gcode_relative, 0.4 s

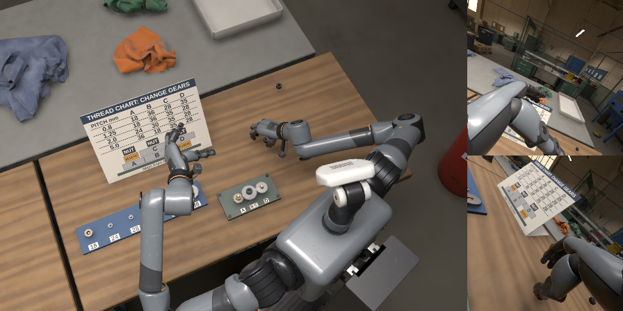R 500 -230 955, 14 0 -99, 97 20 13, 40, tips 17 19 124, 26 75 125, 6 75 125, -13 40 66. L 486 83 1363, 15 -88 -45, -99 -15 -4, 96, tips 17 13 122, 29 -106 124, 6 -107 125, -18 -107 121. Base. Camera -66 464 2581, 32 -31 -89, -69 -72 0

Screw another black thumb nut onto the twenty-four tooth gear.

T1 G91 G1 X7.6 Y-51.1 Z-5.1 A0.1 B7.0 C2.1 S40.4
